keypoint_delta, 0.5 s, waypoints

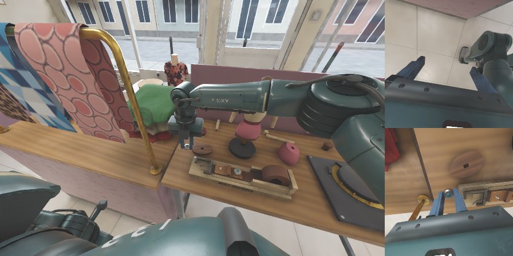R -20 372 331, 1 100 -1, 99 -1 -16, 23. L -310 615 76, 0 100 -1, 96 0 -26, 110. Base. Camera 1223, 0 65 76, 100 0 0

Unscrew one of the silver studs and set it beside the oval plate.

R484550511522501500475501504 L500500500 B500500500
